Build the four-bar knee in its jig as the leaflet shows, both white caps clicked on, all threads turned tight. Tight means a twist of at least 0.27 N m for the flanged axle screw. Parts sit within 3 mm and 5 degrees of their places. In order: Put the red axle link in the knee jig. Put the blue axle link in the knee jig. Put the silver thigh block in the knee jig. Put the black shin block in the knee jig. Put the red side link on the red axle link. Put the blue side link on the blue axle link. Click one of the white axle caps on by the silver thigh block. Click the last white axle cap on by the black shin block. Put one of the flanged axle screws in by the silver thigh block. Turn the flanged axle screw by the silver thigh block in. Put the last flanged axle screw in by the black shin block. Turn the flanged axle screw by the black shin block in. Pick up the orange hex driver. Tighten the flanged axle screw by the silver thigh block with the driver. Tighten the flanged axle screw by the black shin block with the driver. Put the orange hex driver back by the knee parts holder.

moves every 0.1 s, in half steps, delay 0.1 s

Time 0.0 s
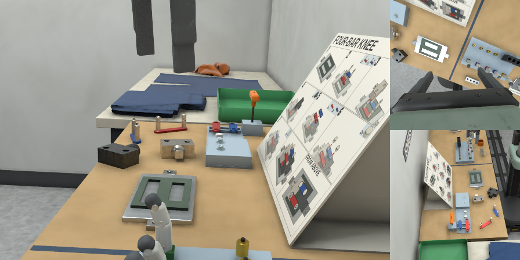C515 R491507369507599509542505409110e406409376

hold
R500506500
R500518500e500518500
R500534500e500536500
R500546500e502544501
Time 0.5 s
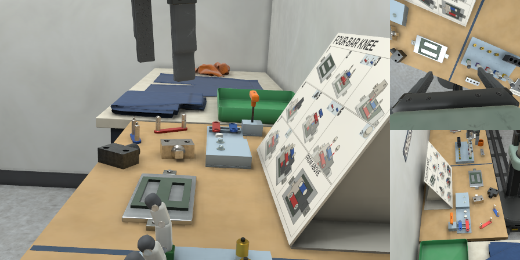C515 R491510369507599509542506409110e407411376

R500550500e504542501
R500544500e502540501
R500538500e500540500
R500538500e498540499
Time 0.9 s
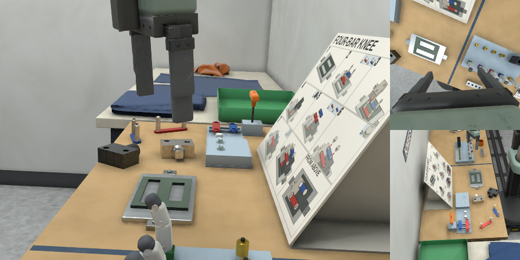C515 R491520369507599509542506409110e407420376

R500530500e494540498
R500514500e494526498
hold
hold
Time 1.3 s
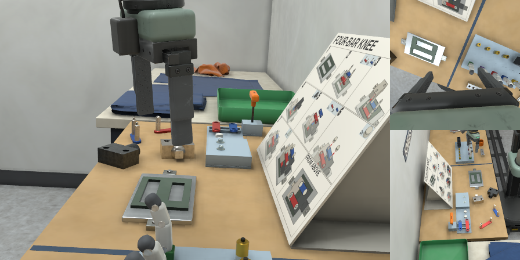C515 R491525369507599509542505409110e406428376

hold
hold
R499506521500496500500
R495510547501492498500
R494514574501488496500
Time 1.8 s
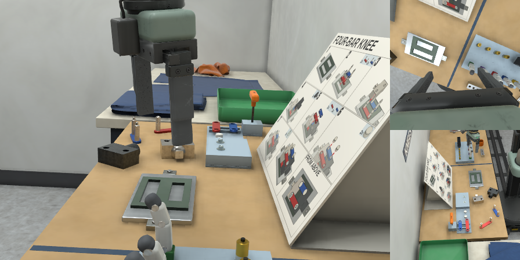C515 R491526371507599509543506410110e406428376

R492516591502486494500
R490518601502484494500
R491516605502484494500
R491518605502484494500
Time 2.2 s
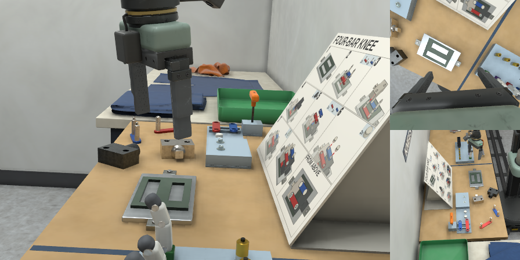C515 R489529387509599511551505414110e404428379

R491518605502484494500
R491518605503482497500
R492518604503482497460
R492518604504484495460
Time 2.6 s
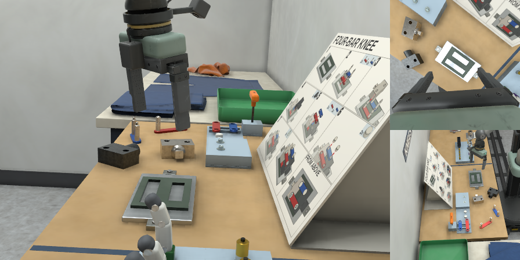C515 R487533411511598513561504421110e406428384

R491518605504484495460
R491518605504484495464
R489518605504484495500e524514532
R489518605504484495500
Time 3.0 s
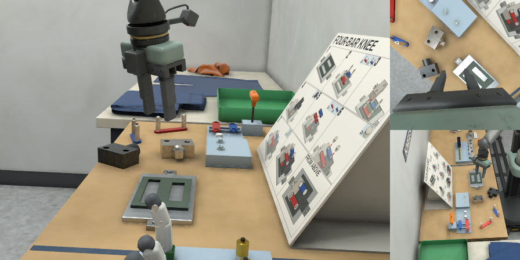C515 R485537437513598518572503431034e411431391

R492518604504484495500
R491518605504482495500
R490518603504482495500
R489518605506484496500
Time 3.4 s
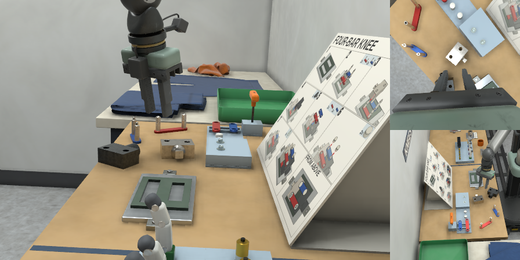C515 R483541458513597521580502440034e416435401

R491518605506484496500
R491518605503484497500e526532550
R489518605503484497500
R492516597506484496500
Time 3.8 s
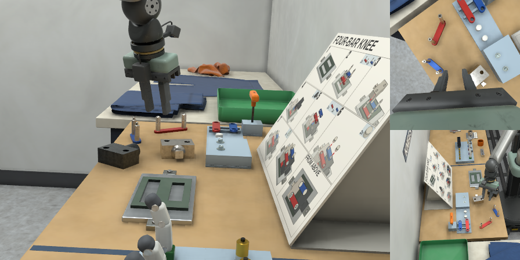C515 R481545481513596526587501451034e421441412

R490516590506484496500
R494512573503488497500
R494510556503492499500
R497506537503494499500
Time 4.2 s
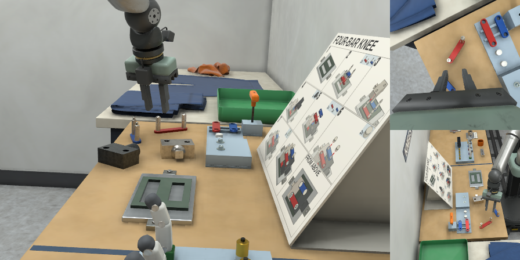C515 R478549504512595530593500462034e424449423

R497504526503496499500
R498502516
R500502511502498501500
R501502509
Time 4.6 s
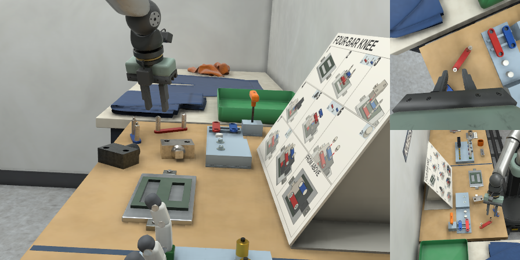C515 R478550510512594531594500465034e425452427

R500500506
R497500508
R500502506501498498500
hold
